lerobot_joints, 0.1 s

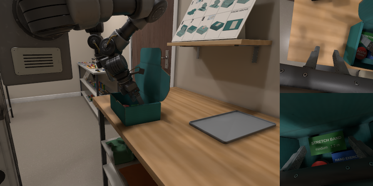R joints 105 -7 -130 128 -71 -29 57, 440 -107 43, 46 -11 -88, -23 -97 0, 109. L joints 114 10 -114 139 -67 -17 22, 413 102 135, 33 -8 -94, -23 -97 0, 35. Torso joints 698. Base. Camera -18 -725 297, 58 77 -26, 80 -60 0
{"right_j1.pos": 104.5, "right_j2.pos": -6.9, "right_j3.pos": -130.2, "right_j4.pos": 127.7, "right_j5.pos": -70.8, "right_j6.pos": -29.1, "right_j7.pos": 56.7, "right_grip.pos": 99, "left_j1.pos": 114.1, "left_j2.pos": 9.6, "left_j3.pos": -114.4, "left_j4.pos": 138.9, "left_j5.pos": -66.7, "left_j6.pos": -17.1, "left_j7.pos": 22.3, "left_grip.pos": 32, "t1.pos": 698.1, "forward.pos": 0.0, "left.pos": 0.0, "turn_left.pos": 0.0}

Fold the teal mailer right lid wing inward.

{"right_j1.pos": 108.9, "right_j2.pos": -7.5, "right_j3.pos": -127.1, "right_j4.pos": 131.7, "right_j5.pos": -72.1, "right_j6.pos": -25.3, "right_j7.pos": 60.2, "right_grip.pos": 99, "left_j1.pos": 114.1, "left_j2.pos": 9.7, "left_j3.pos": -114.4, "left_j4.pos": 138.9, "left_j5.pos": -66.7, "left_j6.pos": -17.1, "left_j7.pos": 22.2, "left_grip.pos": 32, "t1.pos": 698.0, "forward.pos": 0.0, "left.pos": 0.0, "turn_left.pos": 0.0}
